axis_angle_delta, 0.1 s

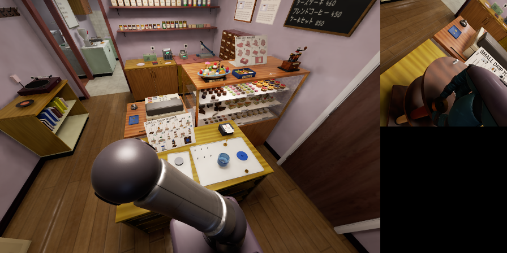R 469 346 324, -1 1 -100, 99 13 -1, 11, tips 16 29 124, 15 66 125, 7 44 64, -10 41 56, -22 42 51. Base. Camera 20 131 979, 68 -22 -70, -30 -95 0

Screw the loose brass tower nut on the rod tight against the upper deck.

position: 0.0 0.0 0.1; rotation: -0.01 -0.01 -1.00 34.7; gripper: 0.0; thumb: 0.0 1.1 -0.3; index: 0.1 -1.0 -0.2; middle: 0.0 0.1 -0.1; ring: 0.0 0.1 -0.1; little: 0.0 0.0 0.0
base: 0.0 0.0 0.0
